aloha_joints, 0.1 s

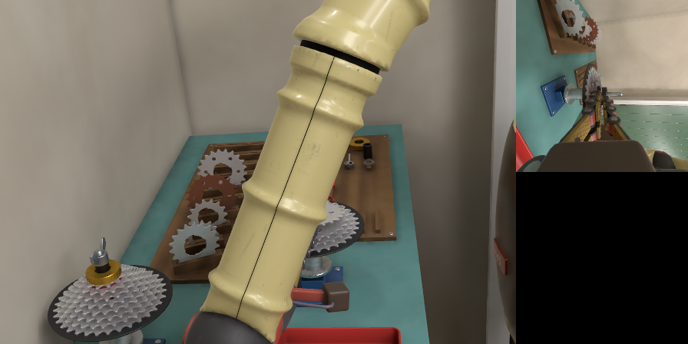R joints -35 40 53 54 -44 106 68, 483 94 123, -22 -97 -14, -3 -13 99, 2. Torso joints 250. Base. Camera 445 867 577, 9 -90 -43, -99 -4 -12
[-0.612, 0.700, 0.928, 0.943, -0.761, 1.854, 1.189, 0.01, 0.250, 0.000, 0.000, 0.000]

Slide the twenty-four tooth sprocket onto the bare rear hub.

[-0.626, 0.723, 0.905, 0.918, -0.748, 1.878, 1.184, 0.04, 0.250, 0.000, 0.000, 0.000]
